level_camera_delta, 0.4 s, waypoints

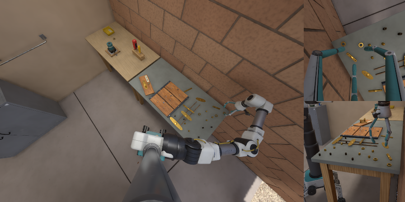R 747 985 275, -2 100 0, -99 -2 16, 74, tips 0 -42 200, 38 22 200, -38 22 200. Base. Camera 1123, -1 93 36, 100 1 0

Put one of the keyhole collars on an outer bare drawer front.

R562588511500497498471t500514500i488493500m512493500 B500500500
